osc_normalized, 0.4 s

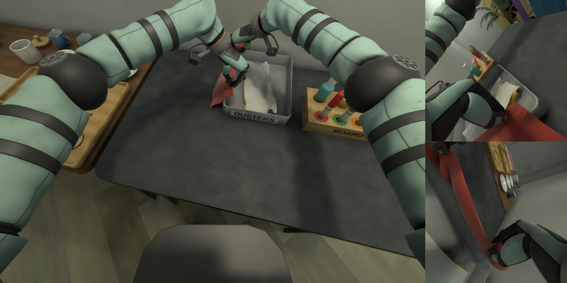R 755 -94 84, 43 -10 -90, 23 97 0, 0, tips 14 37 102, 18 47 104, 3 49 104. L 589 -66 89, 6 -3 -100, 23 97 -1, 0, tips 12 -28 104, 14 -41 105, 3 -38 105. Base. Head 0 49. Camera 183 0 467, 48 0 -88, 0 -100 0

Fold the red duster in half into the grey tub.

[-0.045, -0.198, -0.064, 0.009, 0.041, 0.001, 1.00, 0.000, 0.000, 0.000, 0.000, 0.000, 0.000, 0.000, 0.000, 0.000, -0.048, -0.206, -0.086, -0.026, -0.011, 0.010, 1.00, 0.000, 0.000, 0.000, 0.000, 0.000, 0.000, 0.000, 0.000, 0.000, 0.000, 0.000, 0.000, 0.000, 0.000]
